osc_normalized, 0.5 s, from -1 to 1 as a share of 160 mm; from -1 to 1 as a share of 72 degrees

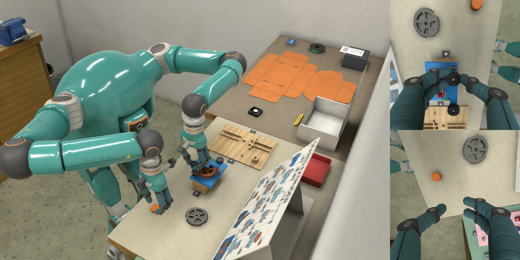R 461 -242 979, -1 0 -100, 100 -6 -1, 29, tips 0 -24 145, 12 22 146, -12 23 146. L 442 -33 967, 0 0 -100, -100 -6 0, 14, tips 0 16 144, 12 -15 145, -12 -16 146. Base. Camera 937 -683 1783, -46 62 -64, 80 61 1

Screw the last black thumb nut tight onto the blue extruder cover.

[0.000, 0.000, 0.000, 0.000, 0.000, 0.000, 0.53, 0.000, 0.000, 0.000, 0.000, 0.000, 0.000, 0.000, 0.000, 0.000, -0.002, 0.003, 0.004, 0.001, 0.000, -0.505, 1.00, 0.000, 0.000, 0.000, 0.000, 0.012, 0.001, 0.000, 0.012, -0.002, 0.000, 0.000, 0.000]
